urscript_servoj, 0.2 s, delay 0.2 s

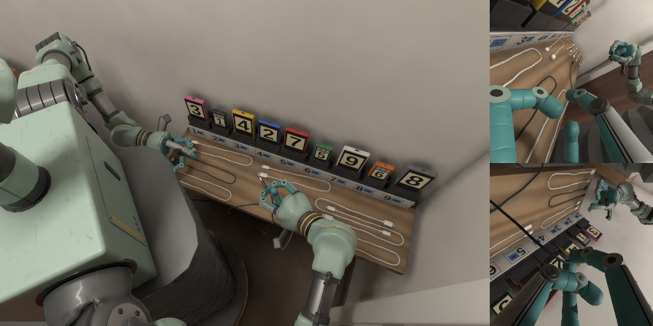R joints 32 33 -39 106 124 -85 -35, 396 -18 979, -18 88 -44, -13 43 90, 13, tips 0 28 100, 8 1 141, -8 1 141. L joints -7 75 -72 119 -106 -51 -23, 259 231 894, 71 -69 -16, 5 -18 98, 10, tips 0 -1 147, 16 -9 109, -17 -10 108. Torso joints 448. Base. Camera 236 -283 1705, 17 45 -88, 89 -44 -5
servoj([0.5504, 0.5698, -0.6728, 1.8583, 2.1618, -1.4858, -0.6156]) # right
rq_move(232) # right
set_thumb([0.000, 0.028, 0.100]) # right
set_index([0.008, 0.001, 0.141]) # right
set_middle([-0.008, 0.001, 0.141]) # right
servoj([-0.1212, 1.3021, -1.2493, 2.0714, -1.8499, -0.8926, -0.3978]) # left
rq_move(238) # left
set_thumb([0.000, -0.001, 0.147]) # left
set_index([0.016, -0.009, 0.109]) # left
set_middle([-0.017, -0.010, 0.108]) # left
set_torso([0.448])
set_base([0.000, 0.000, 0.0000])

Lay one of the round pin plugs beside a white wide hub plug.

servoj([0.3201, 0.6543, -0.4344, 2.0277, 2.2462, -1.2717, -0.7048]) # right
rq_move(255) # right
set_thumb([0.000, 0.027, 0.100]) # right
set_index([-0.002, 0.000, 0.136]) # right
set_middle([0.002, 0.000, 0.136]) # right
servoj([-0.1194, 1.3015, -1.2496, 2.0681, -1.8528, -0.8963, -0.3919]) # left
set_thumb([0.000, 0.000, 0.146]) # left
set_index([0.016, -0.010, 0.109]) # left
set_base([0.000, 0.000, -0.0001])
